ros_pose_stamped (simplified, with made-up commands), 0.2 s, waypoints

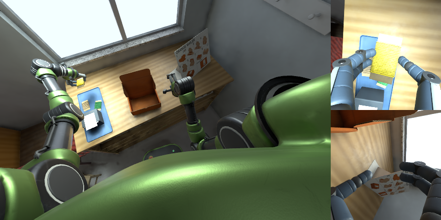R 535 -183 1028, 89 5 -45, 45 3 89, 48, tips 0 -33 129, 12 32 131, -12 32 131. L 775 436 962, 29 12 -95, 24 -97 -5, 47, tips 0 33 145, 12 -27 146, -12 -36 147. Base. Camera 92 -16 1616, 39 -12 -91, -29 -96 0
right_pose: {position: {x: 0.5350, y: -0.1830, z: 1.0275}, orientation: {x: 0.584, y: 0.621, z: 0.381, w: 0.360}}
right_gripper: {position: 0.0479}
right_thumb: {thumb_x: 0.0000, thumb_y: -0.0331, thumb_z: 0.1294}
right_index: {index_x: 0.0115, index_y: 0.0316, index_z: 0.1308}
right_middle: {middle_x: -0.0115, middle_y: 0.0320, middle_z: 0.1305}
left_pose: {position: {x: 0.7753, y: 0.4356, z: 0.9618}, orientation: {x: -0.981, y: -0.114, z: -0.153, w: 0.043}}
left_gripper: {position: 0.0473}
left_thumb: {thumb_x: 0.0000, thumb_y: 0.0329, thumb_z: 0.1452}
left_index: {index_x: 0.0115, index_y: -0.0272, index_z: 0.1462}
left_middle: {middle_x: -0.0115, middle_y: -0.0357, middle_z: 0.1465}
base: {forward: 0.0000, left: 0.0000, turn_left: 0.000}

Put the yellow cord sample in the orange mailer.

right_pose: {position: {x: 0.5349, y: -0.1829, z: 1.0480}, orientation: {x: 0.584, y: 0.621, z: 0.381, w: 0.360}}
right_gripper: {position: 0.0477}
right_thumb: {thumb_x: 0.0000, thumb_y: -0.0328, thumb_z: 0.1295}
right_index: {index_x: 0.0115, index_y: 0.0317, index_z: 0.1311}
right_middle: {middle_x: -0.0115, middle_y: 0.0323, middle_z: 0.1306}
left_pose: {position: {x: 0.7754, y: 0.4358, z: 0.9825}, orientation: {x: -0.981, y: -0.114, z: -0.153, w: 0.043}}
left_gripper: {position: 0.0326}
left_thumb: {thumb_x: 0.0000, thumb_y: 0.0243, thumb_z: 0.1439}
left_index: {index_x: 0.0115, index_y: -0.0199, index_z: 0.1446}
left_middle: {middle_x: -0.0115, middle_y: -0.0287, middle_z: 0.1456}
base: {forward: 0.0002, left: -0.0001, turn_left: 0.000}
